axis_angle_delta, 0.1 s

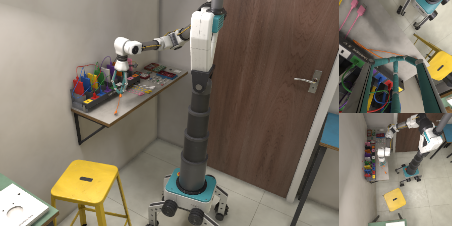R 510 -55 920, 7 7 -100, -10 99 6, 0, tips 0 -3 200, 5 3 201, -6 4 201. Base. Camera -285 1325 1737, 28 -81 -52, -94 -35 4

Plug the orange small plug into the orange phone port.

position: -0.6 2.1 -2.9; rotation: -0.55 0.43 0.72 3.4; gripper: 0.4; thumb: 0.0 1.0 -0.4; index: -1.3 -0.8 -0.6; middle: 1.3 -0.9 -0.5
base: 0.0 0.0 0.0
